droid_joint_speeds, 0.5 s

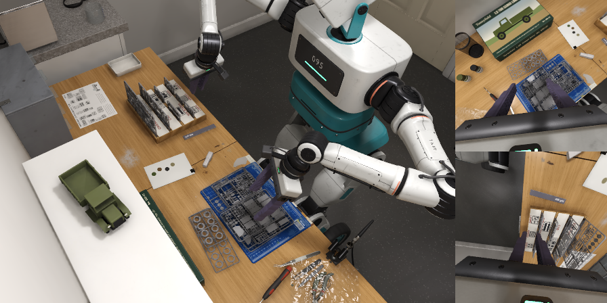R joints 119 51 -120 121 -88 92 -30, 393 -304 141, 4 -33 -94, 100 8 1, 24. L joints 107 62 -100 121 -94 69 35, 480 214 179, 38 -19 -91, -43 -90 1, 82. Torso joints 290. Base. Camera 856 643 1127, -33 -52 -79, -86 51 2

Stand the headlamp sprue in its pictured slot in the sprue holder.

[0.17, 0.11, 0.10, 0.22, 0.17, 0.17, 0.09, 0.81, 0.00, 0.00, 0.00, 0.00, 0.00, 0.00, 0.00, 0.36, 0.000, 0.000, 0.000, 0.000]
